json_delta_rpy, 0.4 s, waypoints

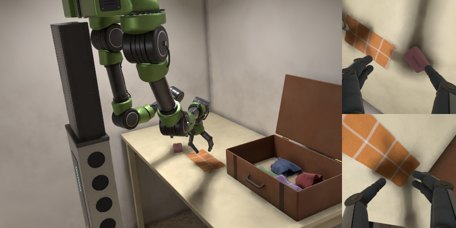R 465 142 90, 22 -19 -96, 64 -71 29, 56, tips 0 -37 146, 12 36 147, -12 35 147. L 439 357 108, 14 -26 -96, -35 89 -29, 112, tips 0 65 145, 12 -64 147, -12 -64 147. Base. Camera -308 -1254 815, 38 87 -31, 90 -43 -9

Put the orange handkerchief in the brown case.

{"right": {"position": {"x": 9.2, "y": 26.2, "z": -5.6}, "rotation": {"roll": 7.7, "pitch": 6.2, "yaw": -25.0}, "grip": 0.45, "thumb": {"thumb_x": 0.0, "thumb_y": -0.3, "thumb_z": 0.0}, "index": {"index_x": 0.0, "index_y": 0.3, "index_z": 0.0}, "middle": {"middle_x": 0.0, "middle_y": 0.3, "middle_z": 0.0}}, "left": {"position": {"x": -6.9, "y": 26.1, "z": 2.0}, "rotation": {"roll": 9.5, "pitch": 3.4, "yaw": -25.9}, "thumb": {"thumb_x": 0.0, "thumb_y": 0.0, "thumb_z": -0.4}, "index": {"index_x": 0.0, "index_y": 0.3, "index_z": -0.3}, "middle": {"middle_x": 0.0, "middle_y": -0.7, "middle_z": -0.3}}}
